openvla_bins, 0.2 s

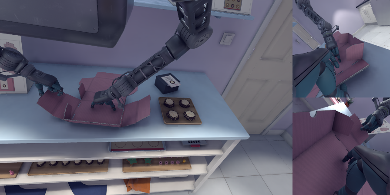R -228 54 844, -15 53 83, -99 -13 -10, 71, tips 15 -13 121, 15 102 125, 6 44 74, -10 40 66. L -442 -4 769, 8 76 65, -100 4 7, 30, tips 16 -16 107, 16 -78 108, 6 -44 75, -10 -40 66. Base. Camera 624, 13 -76 -64

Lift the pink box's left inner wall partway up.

128 128 128 128 128 128 148 128 128 128 128 128 128 128 128 128 128 128 128 148 116 117 128 128 128 79 128 128 128 128 128 128 128 128 128 128 128 128 128 128 128
